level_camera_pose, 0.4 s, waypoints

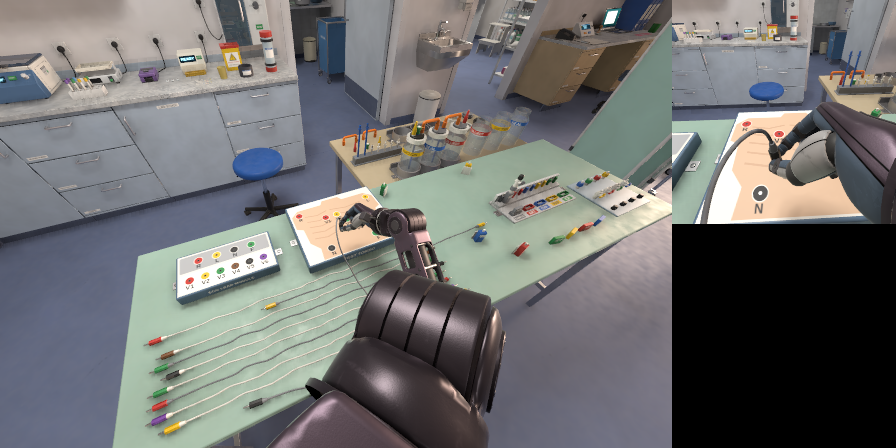R 19 504 451, -66 75 2, -3 -6 100, 0, tips 12 31 104, 13 49 105, 6 38 53, -8 36 47, -18 35 43. Base. Head -56 48. Camera 1481, 0 74 67, 100 0 0
R505626363434575502497494600000t500500500i500500500m500500500r500500500l500500500 B500500500 E500500

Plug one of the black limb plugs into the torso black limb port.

R498636362427568496495500600000t502509497i501492497l500500499
